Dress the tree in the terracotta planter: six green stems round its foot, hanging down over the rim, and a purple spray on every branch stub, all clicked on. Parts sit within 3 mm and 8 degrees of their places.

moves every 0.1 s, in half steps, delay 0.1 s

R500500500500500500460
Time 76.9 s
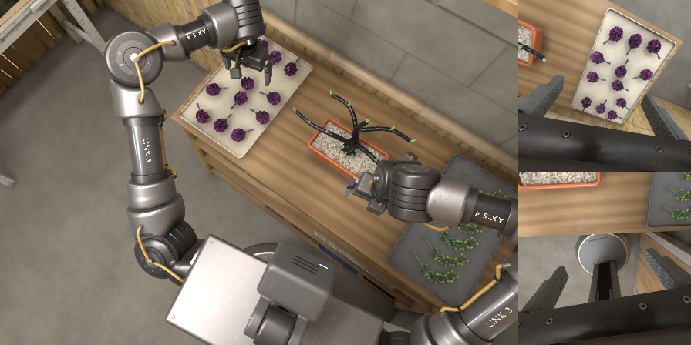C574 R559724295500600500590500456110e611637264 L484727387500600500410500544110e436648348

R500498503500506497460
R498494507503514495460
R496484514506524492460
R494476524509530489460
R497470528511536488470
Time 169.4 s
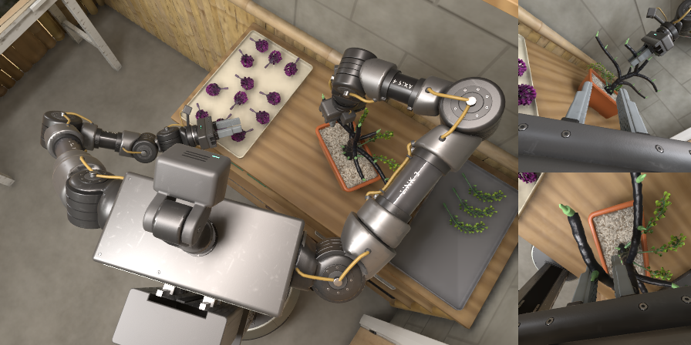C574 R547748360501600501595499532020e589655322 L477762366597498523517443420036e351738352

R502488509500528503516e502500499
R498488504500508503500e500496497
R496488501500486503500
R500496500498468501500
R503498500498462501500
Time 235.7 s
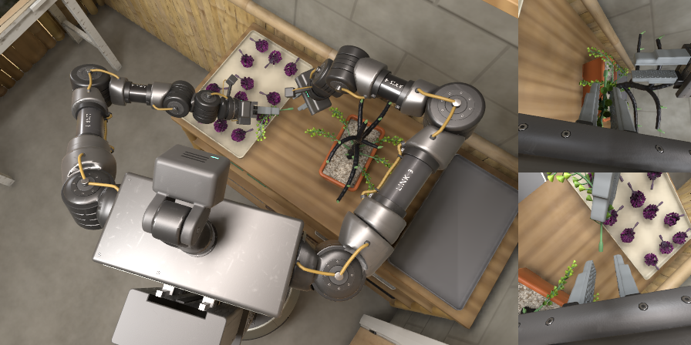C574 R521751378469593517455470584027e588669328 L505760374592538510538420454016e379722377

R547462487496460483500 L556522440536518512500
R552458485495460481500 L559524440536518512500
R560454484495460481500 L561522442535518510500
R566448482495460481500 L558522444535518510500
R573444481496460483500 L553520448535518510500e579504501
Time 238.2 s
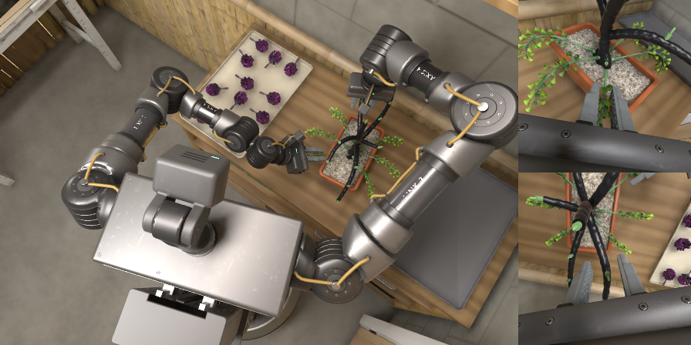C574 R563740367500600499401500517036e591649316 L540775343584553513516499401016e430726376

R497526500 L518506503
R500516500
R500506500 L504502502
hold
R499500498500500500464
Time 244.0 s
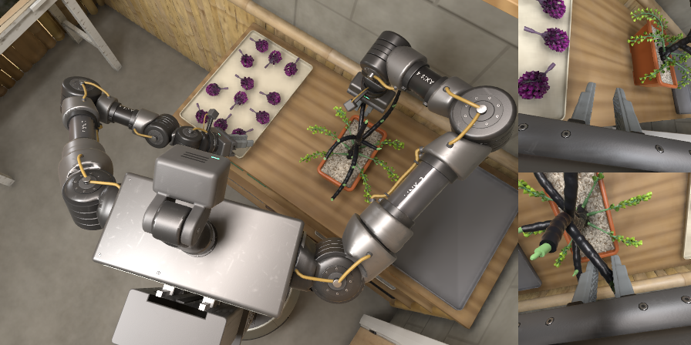C574 R565746367501600500422501562021e593656318 L480778359577559524558451435027e369727371

R512504498500554503500 L397508521468474496500e403452459
R517504499501554504500 L395506518466472494500
R520502496499554506500 L396506516466472494500
R520502493499554506500e516506484 L398504512468474496500
R519500492501556504500 L398502509468474496500
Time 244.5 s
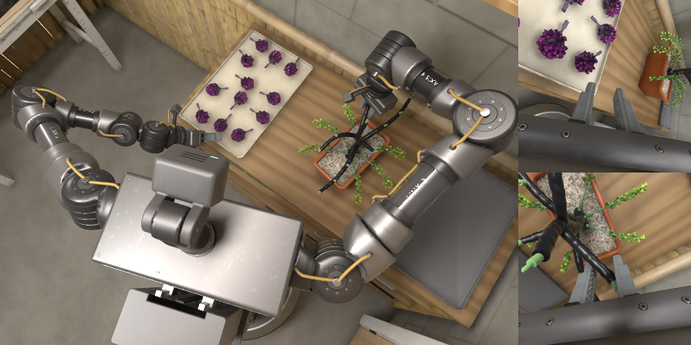C574 R569747367502600499448502585026e595658317 L454780363574563524567434466027e345716360

R519500489501556504500 L396498509466474494500
R517498489503556503500 L396496506466472494500
R515496490501554502500 L396496506468472493500
R512496490503554500500 L399496504469472494500
R512494490503554500500 L398494502469472494500
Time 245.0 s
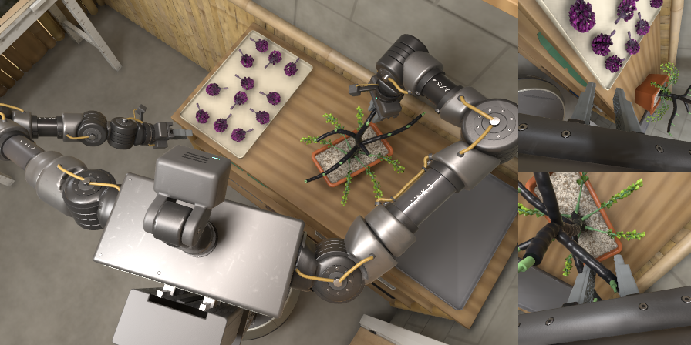C574 R574748364500600498482502598028e599659313 L430779365572566523567426500027e326704342

R511494488504554502500e515492477 L399492501469472494500
R510492487503554500500e510484478 L399490498468472493500
R510492484503552500500e512486477 L401490497469472494500
R508492485503552500500 L402488496469470494500
R508490485503552500500 L405488493469470494500
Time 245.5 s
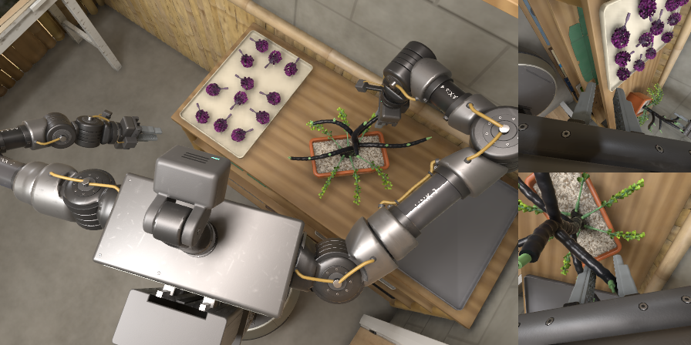C574 R577748360499600498518502598026e602659309 L406777365570568523560428534027e315694322

R506490485504554499500 L407486492469468494500
R506490482503554500500 L410486489471468496500e485476426
R506490482502552499500 L412486488472468495500
R505488481502550499500 L416484487472470495500
R503488482503548497500 L418484486472468495500
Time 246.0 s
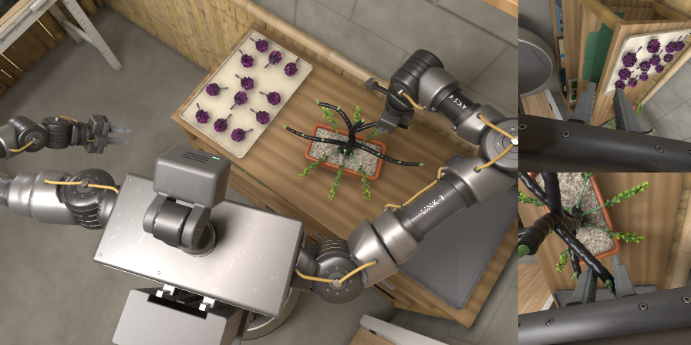C574 R579748354498600498552503586022e606660304 L384773362567571524543437565027e311686304

R503488485503542497500 L420484486473468496500
R503488487503536497500e507492484 L423484483473468496500
R501488492502530499500e503486487 L428484482472468497500
R501488494502516499516e499482490 L432486481472466497500
R500488500502494499500 L435486481473466499500
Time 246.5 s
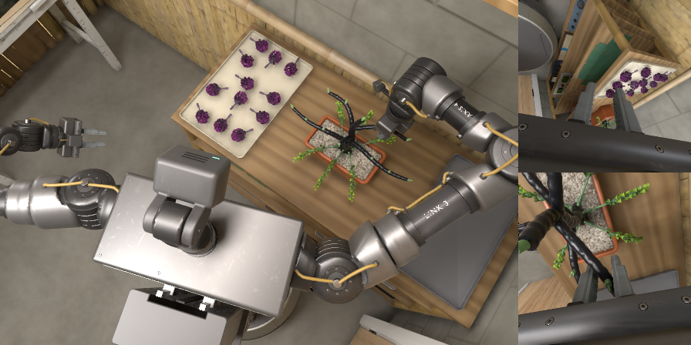C574 R579748350498600499571502571020e608660301 L366769359562574524521454586027e311680291

R500488503502476499500 L439486480473466499500
R500490503502466499500 L444486479473466499500e504486468
R500490500502468499500 L451486479473466499500e505488472
R502480499 L455486480475468498500e504490473
R502460499 L461488481473468499500
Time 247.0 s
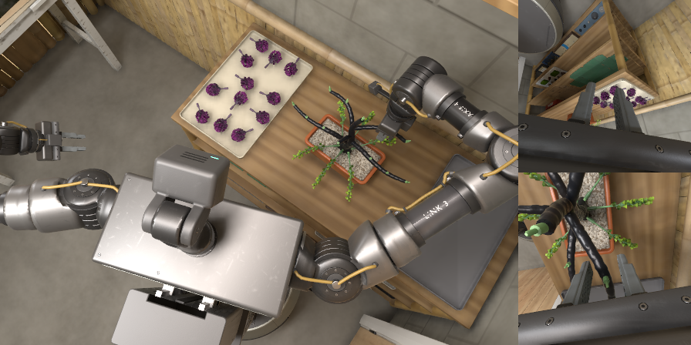C574 R579746350499600499556501583036e608658300 L354766354557578525497472596027e312676283

R500434500e487452485 L463490481473466499500
R498416501e479434481 L469492482473468499500
R500410500e478436480 L474494485476472499500
R500432500e484458484 L483496489483480498500
R500464500498500501500 L493498495490488498500
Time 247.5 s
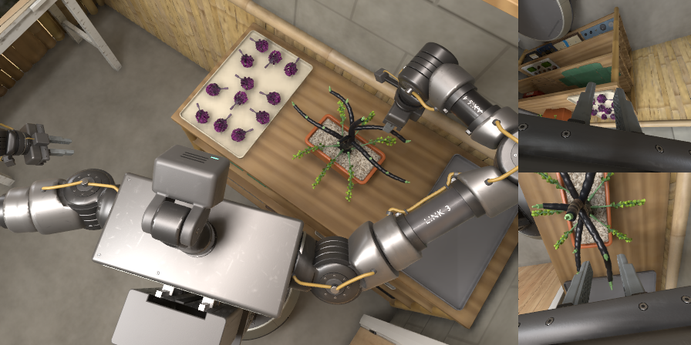C574 R579731350499600500554500584036e605647296 L345764350552583521471494595027e312673279

L500498500497496500500
L501498502
hold
hold
hold
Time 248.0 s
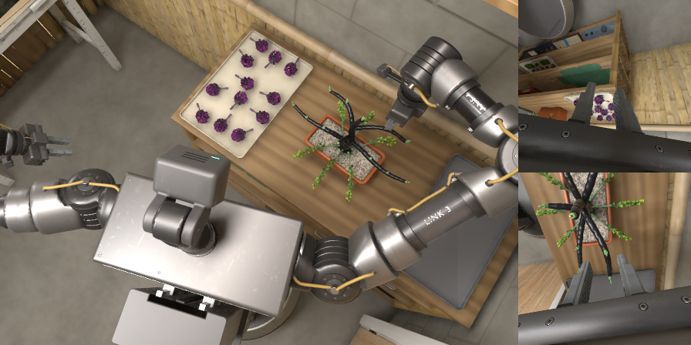C574 R579727350499600499554501584036e604645295 L344764349551584521466498594027e313673279

R485490504508496501500
R465478511515490503500
R434464518522486505500
R413458523522484505500
R394456529524482504500e475472513
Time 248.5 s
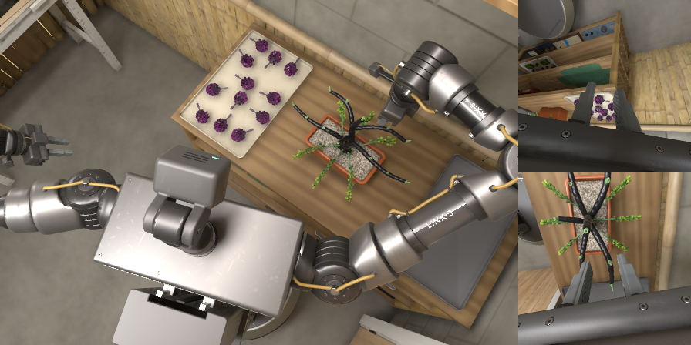C574 R571722353497599510549493587036e604644294 L344763349551584521466498594027e313673279

R386460532524482504500e467468523
R384464532524482504500e462470529
R384468532523482502500e457472536
R385472531523484502500e449472542
R384474532523486502500e442472546
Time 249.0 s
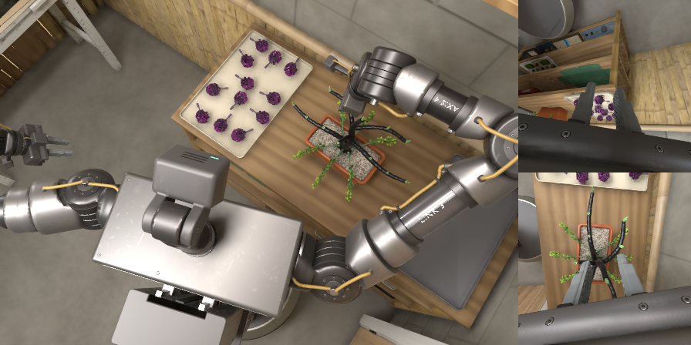C574 R544713360493596527536477591036e596637299 L344764349551584521466498594027e312673279

R382476533521488503500e435472547 L500500500
R382478533520490502500
R384478532518494500500
R385480531517496502500
R388482528515498503500
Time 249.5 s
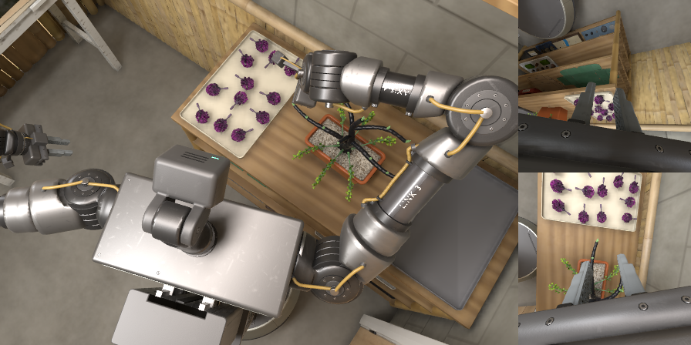C574 R516708368489590542529462588036e579630311 L344764349551584521466498594027e312673279

R397484526514500504500e413480536
R416486521514502504500e426482523
R436488517515502503500
R465492508511500504500
R487496503
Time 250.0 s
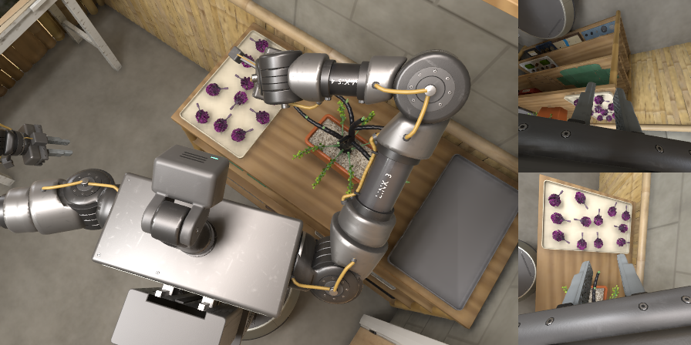C574 R496705373488585551530454584036e560626319 L344764349551584521466498594027e313673279

hold
R503502500500500500500
hold
R500496500 L500496500
R500484500e500484500 L500486500e500486503
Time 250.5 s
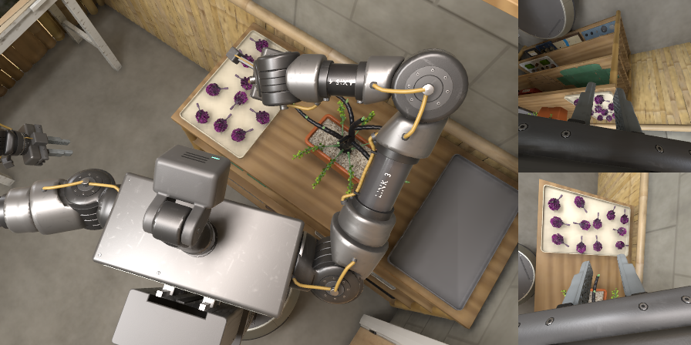C574 R494704374487584553530452583036e558626320 L344763349551584521466498594027e313673279

R503470500e500468500 L500470500e500468503
R503454500e500454500 L502454499e500454503
R502444499e500448497 L502444499e502448499
R499438498e501446494 L500438500e502446496
R500446497e500450497 L499446498e502452499
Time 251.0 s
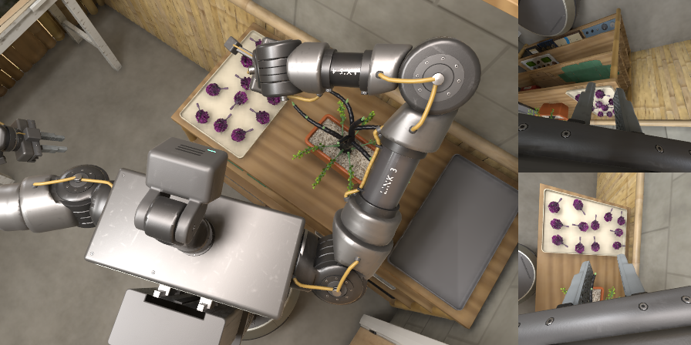C574 R494695374487584553530452583036e559618319 L344754349551584521466498594027e313665279

R500454500e500454500 L500452500e500454500
R501456502e498454501 L500456500e500456503
R501456502e498454501 L501456502e500454503
R500452500e500452500 L500452500e500452500
R502452499e500454500 L502452499e500452500
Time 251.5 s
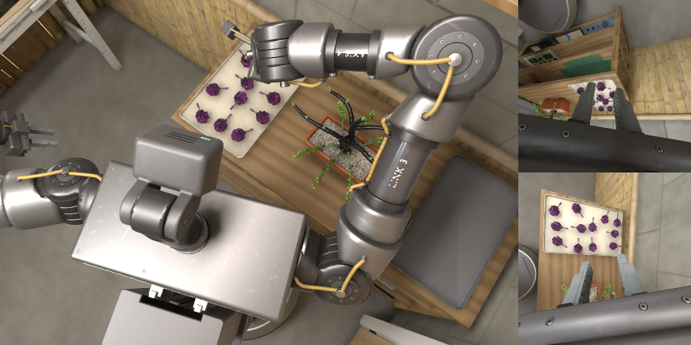C574 R494683374487584553530452583036e559606319 L344742350551584521466498594027e313654279

R502454499e500454500 L500454497e500454500
R502464499e499458506 L500464500e498460504
R500480500e498472507 L500478500e498472507
hold
L500500500
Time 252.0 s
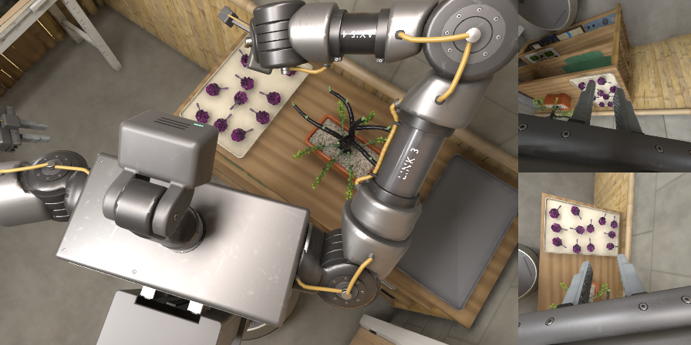C574 R494675373487584553530452582036e559596320 L344734349551584521466498594027e313644279

hold
hold
hold
hold
B500500495
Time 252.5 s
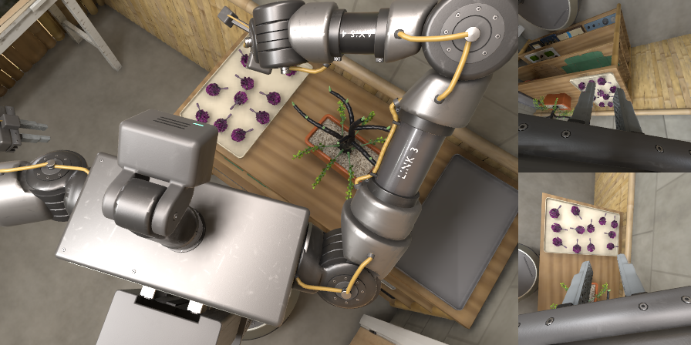C574 R494675373487584553530452582036e558596320 L344734349551584521466498594027e313644279

B500500486
B500500474
R504498499 L504498502 B500500464
B500500455
B500500447
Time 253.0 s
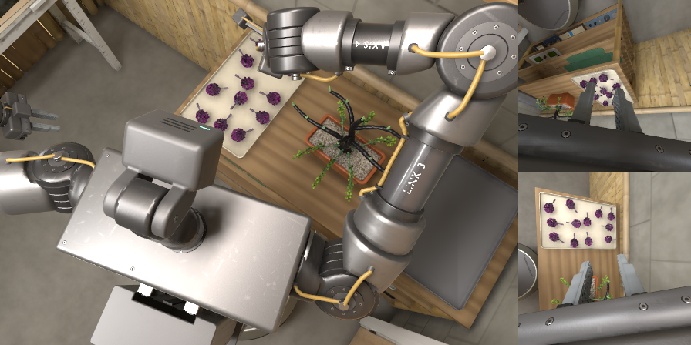C574 R503675371491584554537452580036e562596314 L352734359553583517474498596027e314644289

L503500500 B500500440
R502500499 L501500502 B500500434
B500500428
B500500423
L502498499 B500500418
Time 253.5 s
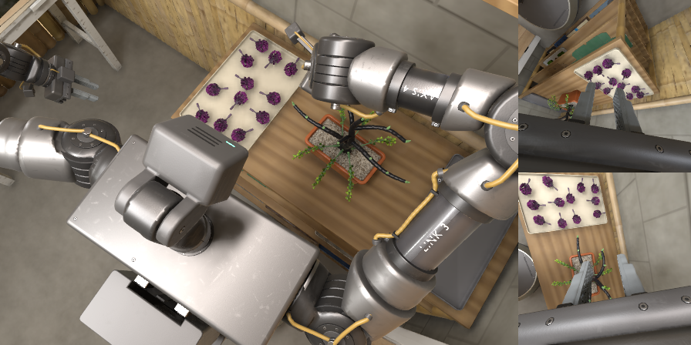C574 R529675358504584555554452569036e573596290 L379734382555583504497498600027e325644321

B500500417
B500500417
B500500416
B500500416
R502500499 L502500499 B500500420
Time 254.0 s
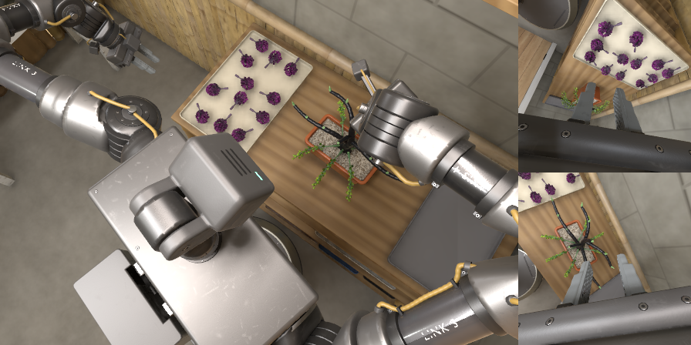C574 R556675333520584551573452550036e578596255 L421734401553584487527498596027e351644359

B500500423
B500500428
L499498498 B500500435
R497498500 B500500442
B500500450
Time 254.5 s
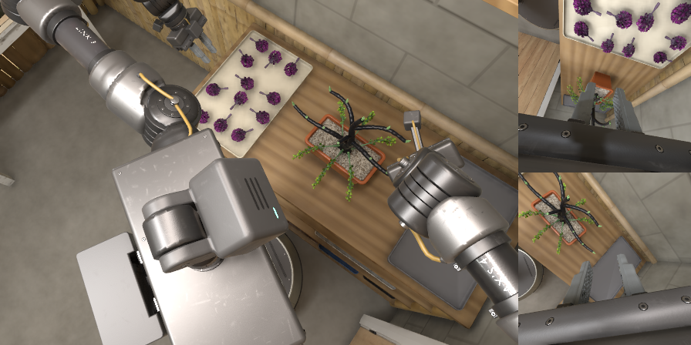C574 R574675306533584544583452529036e573596224 L460734407548584474551498586027e382644386

B500500458
R498500501 L498500501 B500500468
B500500477
L496500501 B500500487
R500500503
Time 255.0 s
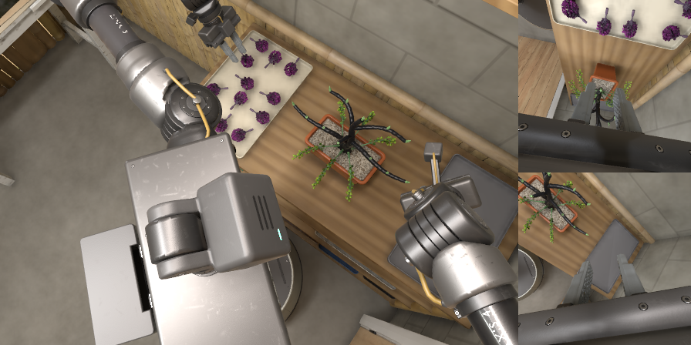C574 R578675292538584540586452518036e567596209 L479734406544584468561498579027e401644396

hold
hold
hold
hold
L506508516502500509500
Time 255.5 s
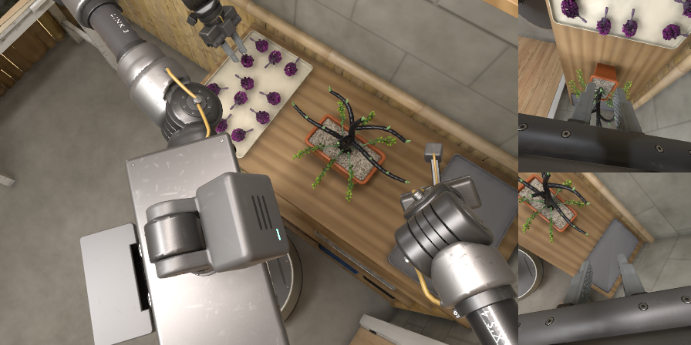C574 R578675292538584539586452518036e567596209 L478734406545584468562498579027e402643396

L508518535504500515500
L516536560504502523500
L520552574505504527500
L524566582509506529500
L521574584513506528500
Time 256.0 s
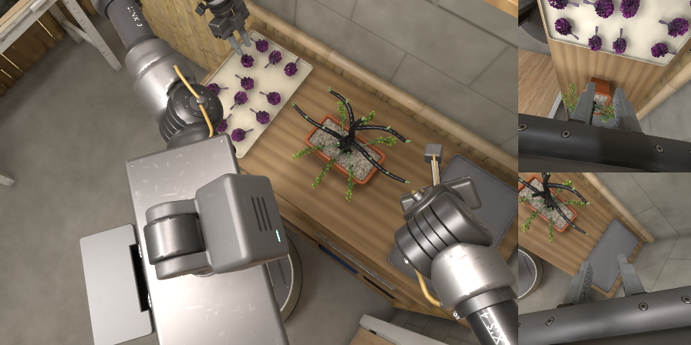C574 R578675292538584540586452518036e567596209 L481741418531590470563505578027e413646405

L518580584519504526500
L512584583526502522500
L508586582531500518500
L503586581534498513500
L500588584536494509500
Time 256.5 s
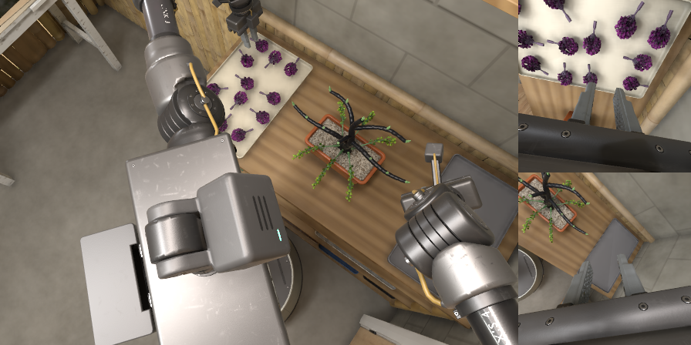C574 R579675292538584540586452518036e567596209 L485761438513598486564503577027e434657415

L495588585539490504500
L490588584540488498500
L484584584539486494500
L483578579534484490500
L484570571528484487500
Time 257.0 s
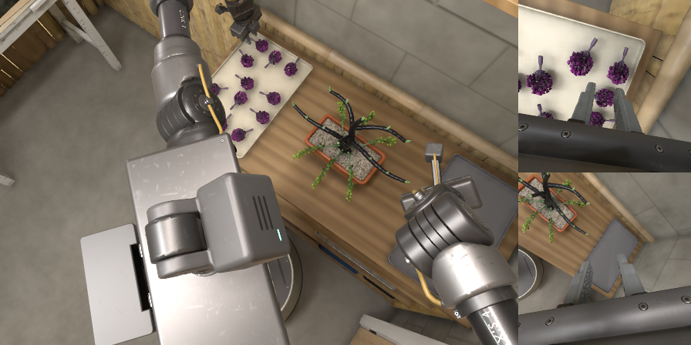C574 R579675292538584540586452518036e567596209 L483782457512598516557480580027e443666417

L489562556519488489500
L495554541514490491500
L498532523
L499514508
L500500503502500499500
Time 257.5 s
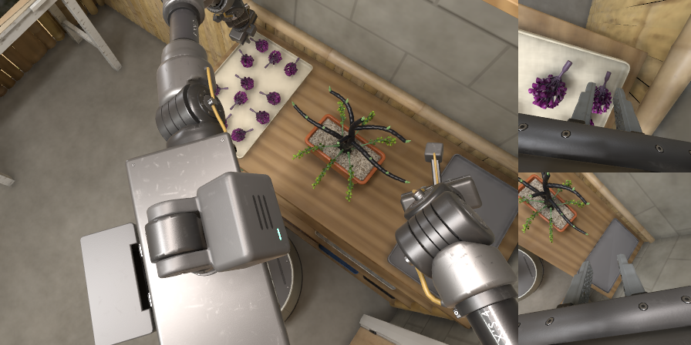C574 R579675292538584540586452518036e567596209 L481794468517594528548467581027e449678416

hold
hold
L502516506500508500500
L506534513500514500500
L507542515500516500500
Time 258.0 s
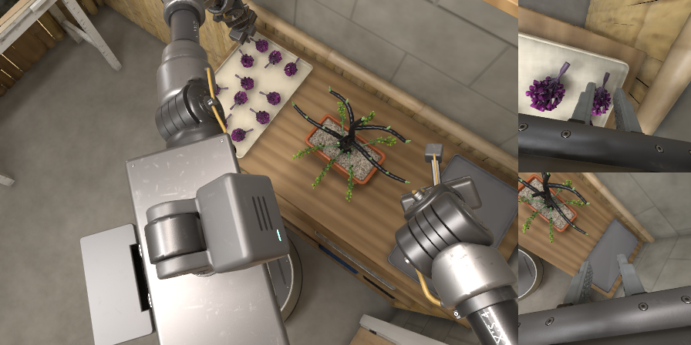C574 R578675292538584540586452518036e567596209 L482796468518594528550467580027e450679416

L507536515500514500500
L506530510
L506526508
L505520506
L504516505
